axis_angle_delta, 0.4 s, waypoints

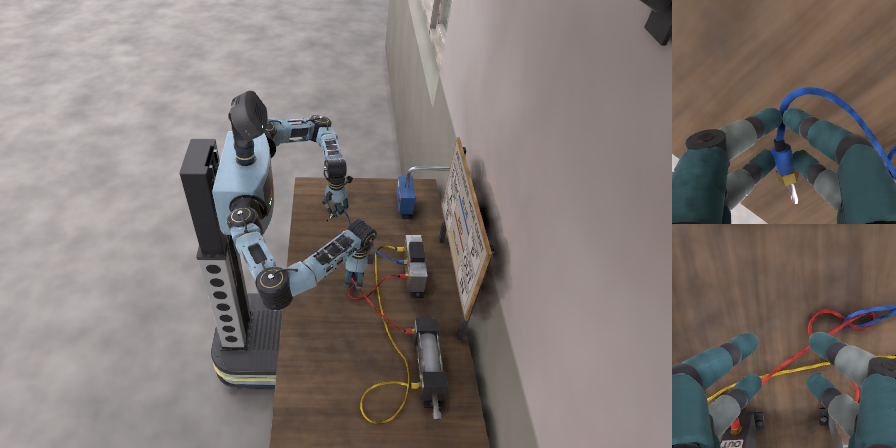R 411 -301 1040, -8 1 -100, 7 100 0, 36, tips 19 -26 131, 19 26 131, -19 26 131, -19 -26 131. L 356 105 951, 1 1 -100, 75 -66 0, 0, tips 19 7 132, 19 -9 132, -19 -13 130, -19 14 130. Base. Camera 345 -1311 2342, 1 69 -72, 100 1 1

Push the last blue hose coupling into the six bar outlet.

right position: 0.0 0.0 0.0; gripper: 3.6; thumb: 0.0 -0.1 0.0; index: 0.0 0.0 0.0; middle: 0.0 0.0 0.0; ring: 0.0 0.0 0.0
left position: 4.0 3.1 0.0; rotation: 0.00 0.01 1.00 38.6; thumb: 0.0 -2.0 -1.1; index: 0.0 2.8 -1.6; middle: 0.0 2.4 -1.3; ring: 0.0 -2.4 -1.2
base: 0.0 0.0 0.0
